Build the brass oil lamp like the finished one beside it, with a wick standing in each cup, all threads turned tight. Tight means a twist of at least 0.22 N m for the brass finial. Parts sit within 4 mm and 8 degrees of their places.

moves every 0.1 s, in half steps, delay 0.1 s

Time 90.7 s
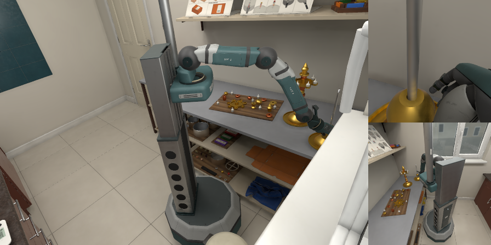C533 R662699483542583536565500424055t514499624i515594626m506543574e572583494

R491500492500502500500
R493500490
R493500490500502500500
R491502492t502501501
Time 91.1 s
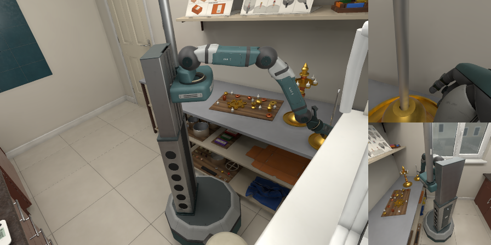C533 R660699481543583536564499424055t514498624i515594626m506543574e572582493

R490502493t502502501
R491500492501502502500t503502501
R491500492
R491500492500502500500
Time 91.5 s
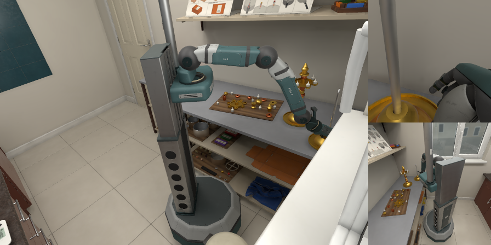C533 R658699479543583535563500423054t515499625i515594626m506543574e572582492

R492500493
R492502493500502500500
R492502493t499500500
hold
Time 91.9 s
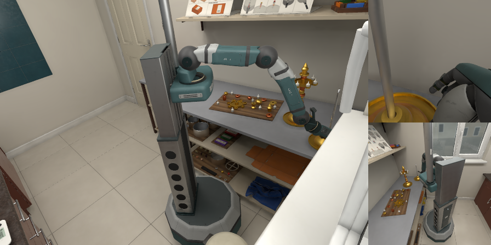C533 R656700478544583535563500422054t516500625i515594626m506543574e572581491

hold
hold
R496500505498498504500t500503500i500496500
R496498511496494505500
R495498516493488508500
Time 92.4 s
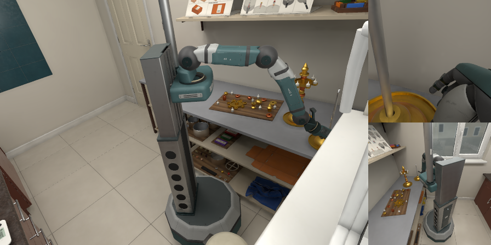C533 R656700478542584535564500423051t516501625i515592626m506543574e572580491

R497498522490486510500i500498500
R499498523490484510500t499506500i500494500m500500498
R503498520490486510500t499500500i500499500m500500499
R506498518492486509500t500504500i500495500m500500499
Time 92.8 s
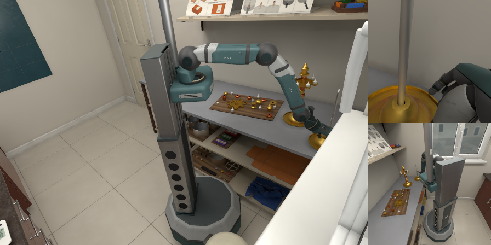C533 R655700482533589533571499430045t515505625i515587626m506543573e572578493

R509500516493488508500t500499500i500499500m500500501
R512500516493488508500t500504500i500494500m500500499
R512500516492488506500t500499500i500501500m500500501
R513500518494488505500t500504500i500496500m500500499
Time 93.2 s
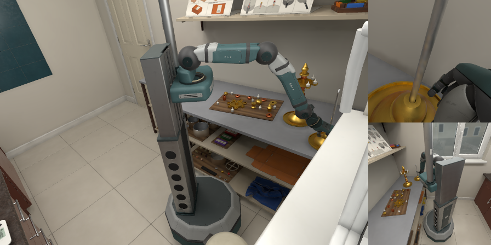C533 R657700486525592530578500437041t515507625i515583626m506543573e573578495

R513502518494488505500t500499500i500504500m500500501
R512500516494490505500
R509500513495492504500t500498499
hold
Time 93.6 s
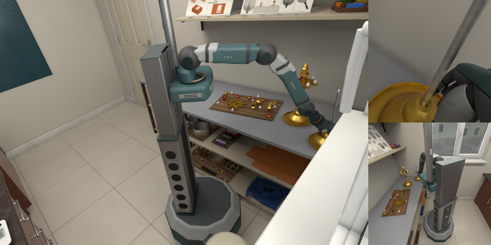C533 R659700489519594528583500444043t515507625i515586626m506543574e573580497

R501500502498498501500
R500500500
Rt500506500i500497499
R500502500
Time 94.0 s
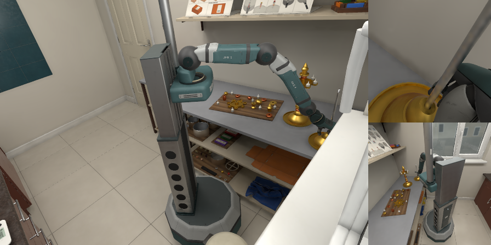C533 R659700490518595527584500445044t515506624i515587626m506543574e573580498

Rt500506500i500495500
Rt500504500i500494500
Rt500499500i500494500
Ri500495500
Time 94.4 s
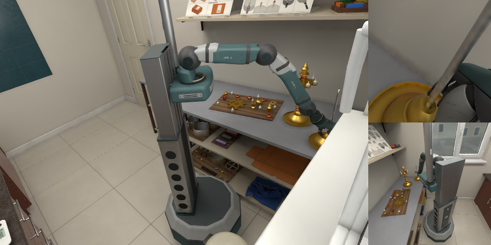C533 R659700490518595527584500445035t515512624i515580625m506543574e573580498

Ri500495500
Rt500501500i500499500
Rt500506500i500496500m500500499
Rt501512499i501491499m500500497
Rt501514499i501488498
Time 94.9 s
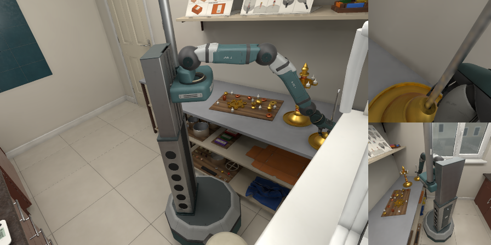C533 R659700490518595527584500445033t515512624i515576625m506543573e573580498

Ri501488498m500500497
Rt500514499i501486498m500500497
Rm500500497
Rm500500497
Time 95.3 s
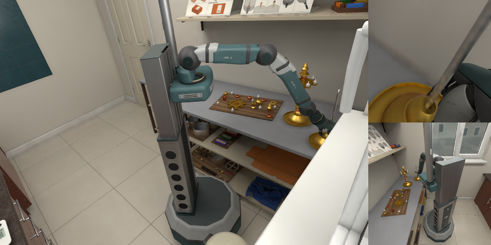C533 R659700490518595527584500445031t515513624i515575625m506544569e573580498

Rm500500497
hold
R498500501m500500497
R494500502
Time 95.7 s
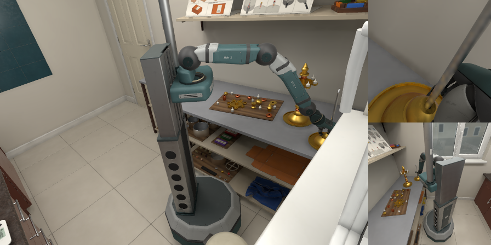C533 R659700490518595527584500445031t515513624i515575625m506544566e573580498

R490500503
R485500503m500501498
R482500503
R482502503t500509498m500501499
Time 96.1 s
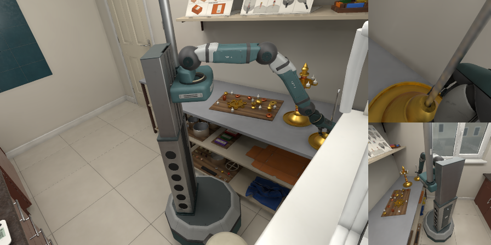C533 R658700490518595527583499445029t516518624i515579626m506544563e573578498

R481502504t500506499
R480502507t499505499
R479502508
R479502508
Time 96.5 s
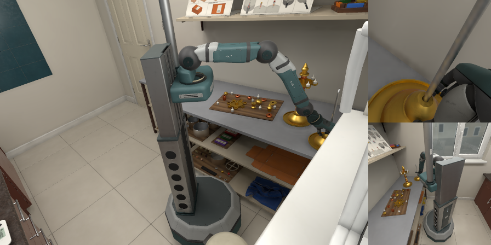C533 R656700490519594527583499445027t516522624i514582626m506545563e573577497

R479502513t501505499
R483502515
R485502516
Rt500501500
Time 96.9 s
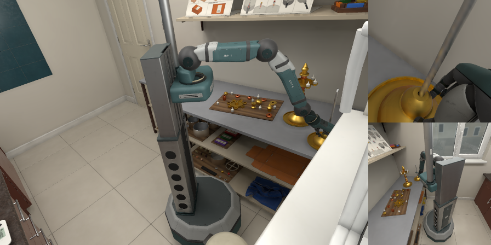C533 R653700490519594527583499444021t516527623i513581626m506545563e573575497

hold
R497504512
R501500502500500500500
hold
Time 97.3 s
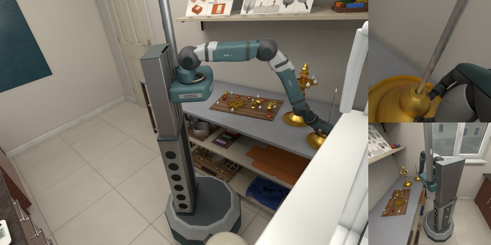C533 R652700490519594527583499444018t516527623i514576625m506545563e573575497

Rt500505499i503483497
Rt500506499
R500498507t500506499i502486497
Rt500504499i502487497
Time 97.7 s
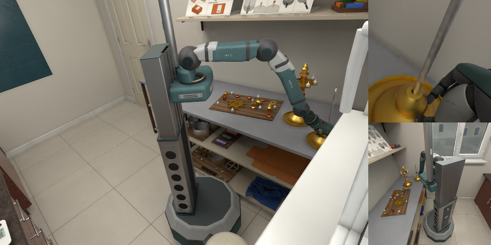C533 R652700489519594527583500444009t516532622i515566625m506545563e573575497

R502498509t500504500
Rt500503500i502489498
Rt500503500
R503498510t500503500i501490498
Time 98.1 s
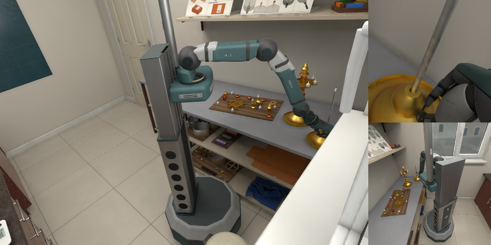C533 R652700489518595527583500444001t516536622i516559624m506545563e573575497

Rt500504499i501491497
Rt500504499i501491497
Rt500503499i501494498
Rt500503500
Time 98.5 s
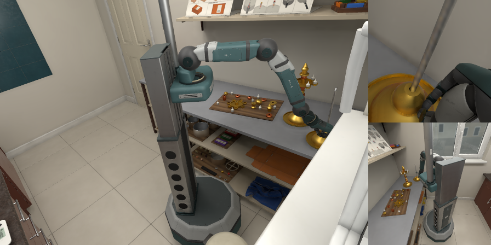C533 R651700490518595527583500444000t516539621i517552622m506545563e573575497

Rt499496502i499503502m500501498
Rt499495502i499504502m500500501
R504498502i499503502m500499503
Rt500503499i500497499m500499505
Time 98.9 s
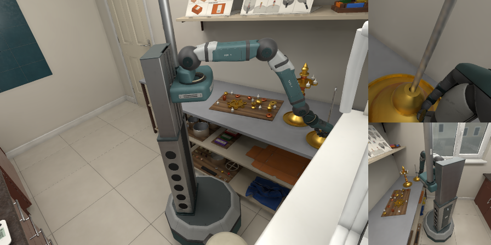C533 R652700490518595527583500444000t515536623i517553624m506545562e573575497

Rt501509497i501492497m500500502
Rt501510497i501491497m500500499
Rt501506498i501494498m500501498
Rt500499501i500501501m500500497
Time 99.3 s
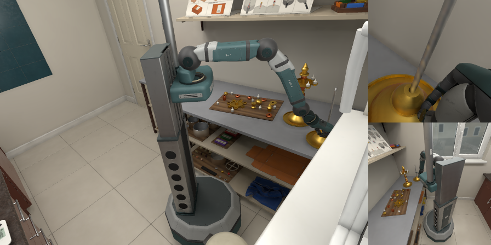C533 R652700490518595527583500444000t516539622i517550623m507544565e573575497

Rt499498502i499503502m500499510
Rt500500502i500502502
Rt500502501i500500502
R497498500t500492501i498515501
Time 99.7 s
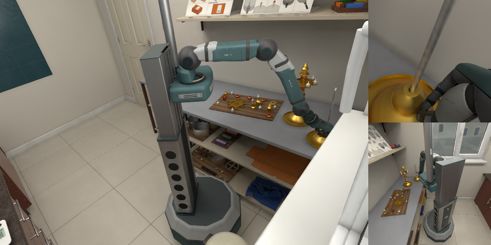C533 R652700490519595527583500444000t515537624i517551625m507543573e573575497

R487492499t500492500i498518500
R478488501t500493500i498518499
R475490503498498501500i499506500
R478492504497496502500i500498500
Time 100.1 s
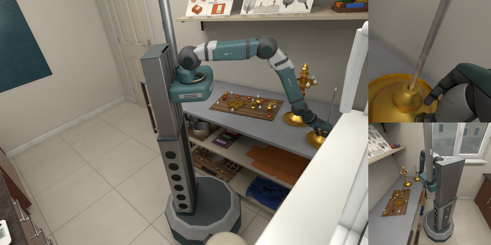C533 R649698490519595527583499444011t515530625i515569625m507544574e573571497

R484498505492490503500i500495500
R489500506489486506500
R490502507489484506500i500498500
R488504507489484506500
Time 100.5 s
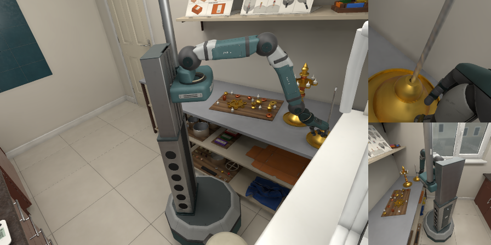C533 R645697491514597522587498451010t515529625i515565625m507544574e573569497

R486506508489484506500
R486504508488482504500
R484504509486482505500
R486504508489482506500
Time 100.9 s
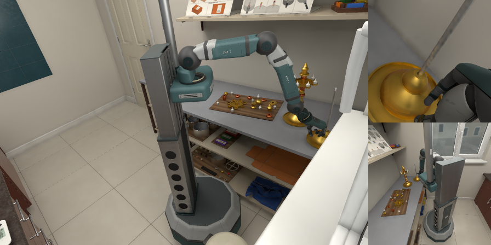C533 R642698492509599514593497463010t515529625i515564625m507544574e573568498

R488504507489484506500
R489504506489484506500
R490504507489482506500
R490504507489482506500
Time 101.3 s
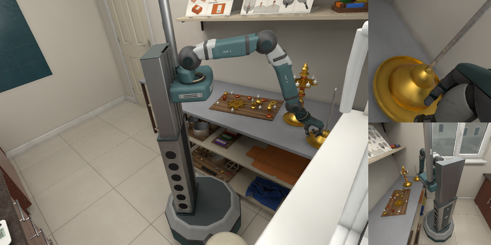C533 R639700493503600507597499475010t515529625i515564625m507544574e573567499

R490506507491484504500
R489514506492488503500
R486528505
R489534506
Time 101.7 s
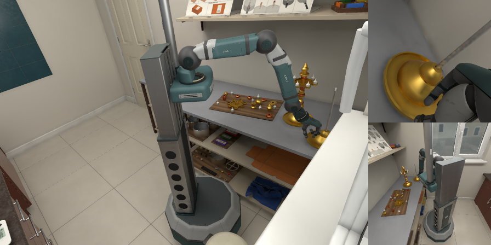C533 R636703494500600500599500485010t515529625i515564625m507544574e573569500

R495530504
R500524500
R499520498
R500512500
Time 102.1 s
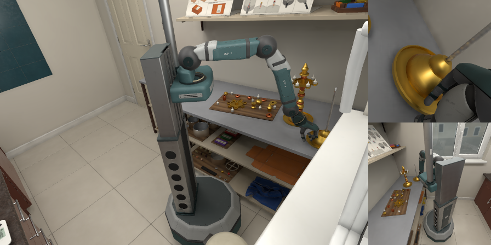C533 R636708495500600500599500485010t515529625i515564625m507544574e574574500

R500506500
hold
hold
hold
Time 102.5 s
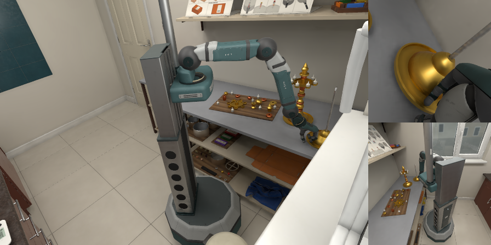C533 R636709495500600500599500485009t515529625i515564625m507544574e574575500

hold
hold
R499500498
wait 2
Ri500500501
hold
R497500500
R492502499i500501500
R488502497
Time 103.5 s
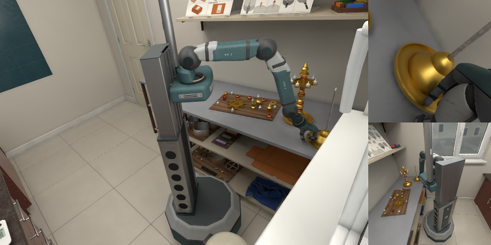C533 R635709494500600500599500485010t515529625i515565626m507544574e574575500

R482502496
R481502494500502500500
R479502495i500496499
R476502495i500493498
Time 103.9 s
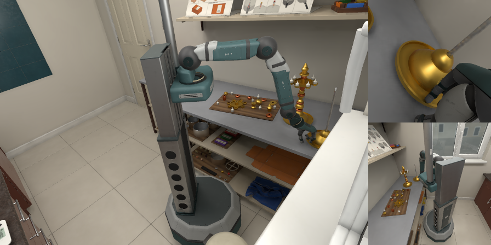C533 R632709494501600500599499484014t515529625i515573627m507544574e573574499

R474504492i500489498
R473504490501502502500i500485497
R470504490i500480497
R467508492501504504500i501477496
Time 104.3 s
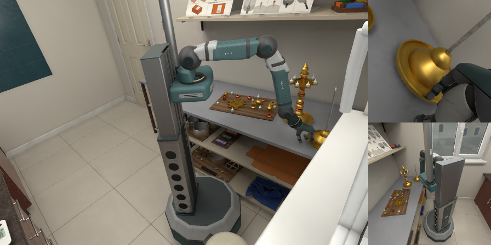C533 R629708493502600499599498484017t515529625i514579627m507544574e573572499

R468512491i502474495
R470512490i503470494
Ri503467492
Ri504465491
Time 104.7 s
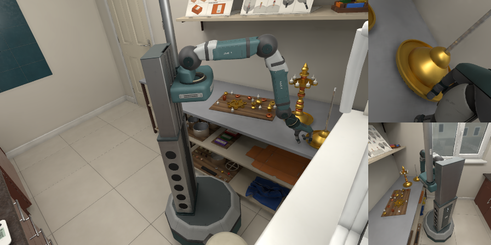C533 R628708493503600499599497483017t515529625i514579627m507544574e573571498

Ri504462490
Ri505461488
R478510494i506461487
Ri507461486
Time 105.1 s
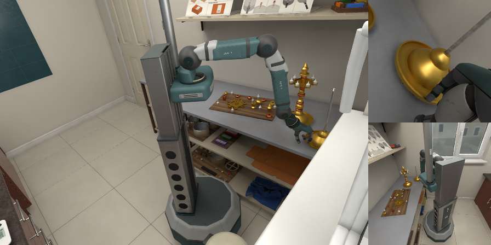C533 R628708493503600499599497483014t515529625i514573626m507544574e573571498

Ri507461485
R478512497i505462485
Ri505464485
hold
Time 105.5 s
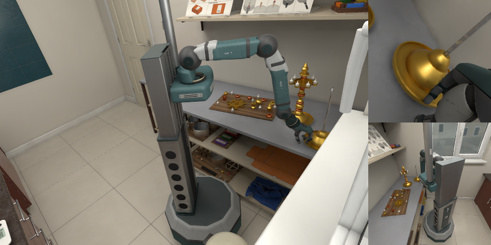C533 R628708493503600499599497483010t515529625i516565626m507544574e573571498

hold
hold
hold
Ri506472486
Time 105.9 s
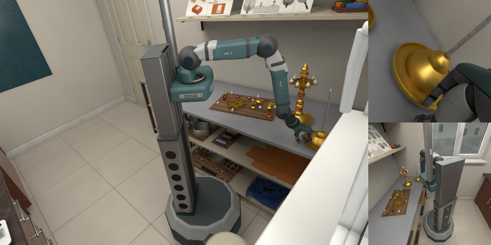C533 R628708493502600500599498483008t515529625i516560625m507544574e573572498

Ri506474487
Ri505476488
Ri505477489
Ri504479490
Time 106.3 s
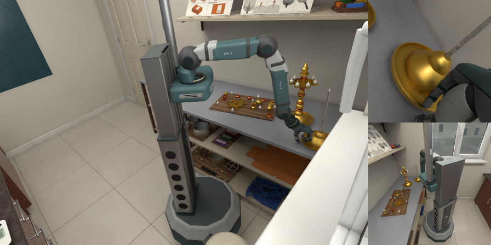C533 R627709493502600500599498483006t515530625i516557623m507544574e573572498

Ri504481491
Ri503483492
Ri503485494
Ri502487495
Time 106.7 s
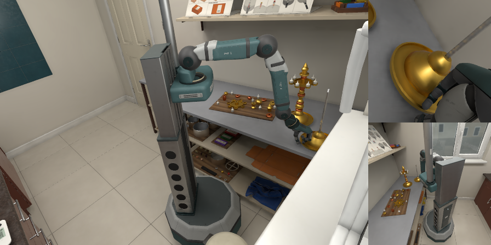C533 R627709492501600500598499483004t515530625i517554622m507544574e573572498

Ri501490496
Ri500492497
Ri500494498
Ri499497498
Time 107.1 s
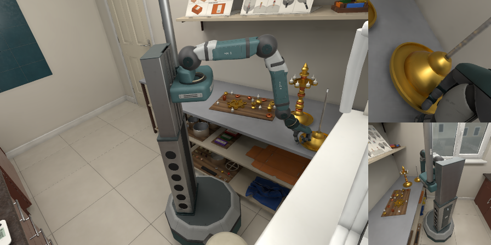C533 R626709492501600500598499483004t515530625i517553623m507544574e573571498

Ri499499499
Ri498501500
Ri498502501
Ri497504501
Ri497505502
Ri497507502
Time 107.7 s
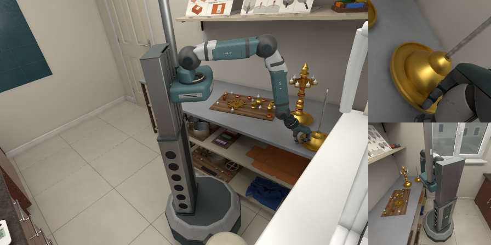C533 R625709492500600500598500483005t515530625i516556623m507544574e573571498

Ri496508502
Ri497506501
R506500498i497504500
R512500496
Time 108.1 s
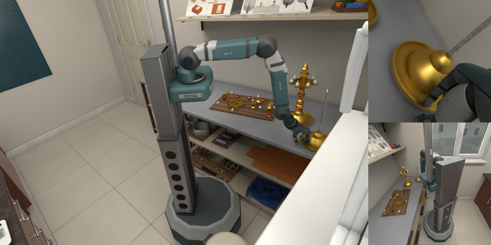C533 R625709492500600500598500483009t515530625i515564625m507544574e573572498

R516498495i497503500
R516498495
R515498497i499500500
R515496497
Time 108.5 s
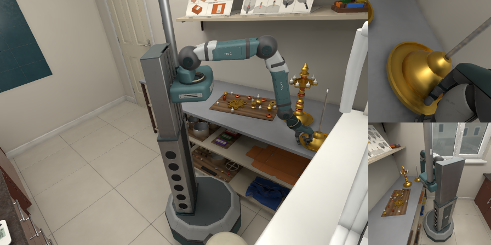C533 R628709491499600500598500482009t515529625i515563625m507544574e573573498

R513496498
hold
Ri498507502
Ri498508502
R507498500i498509502
Ri498510502
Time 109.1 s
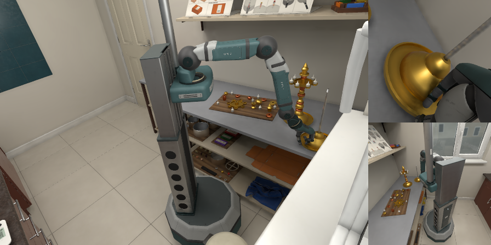C533 R629709491499600500598501482007t515529625i516559624m507544574e573573497

R510498500i498512502
R512498499i497513502
Ri497514502
R506496501i497515502
R501494502t500501499i497517502
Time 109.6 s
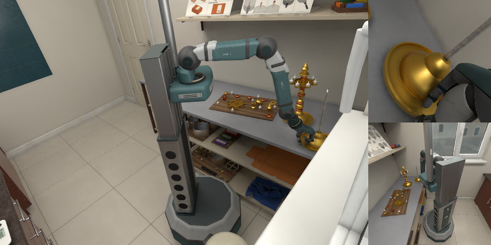C533 R629709491499600500598501482008t515529625i516560624m507544574e573573497

R498488504i497517502
R495478504i497516502
R495466504
R492458503t500500501
